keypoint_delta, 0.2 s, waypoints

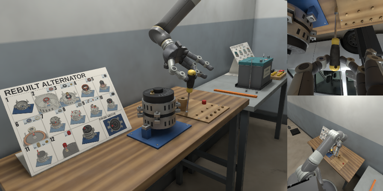R 184 230 922, 40 65 -65, 87 -4 50, 25, tips 0 -26 175, 30 102 174, 0 23 176, -30 98 175. Base. Camera 433, -2 31 95, 100 7 0

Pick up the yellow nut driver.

R499516509503469480480471461t500530487i500506495m500456476r500500500 B500500500
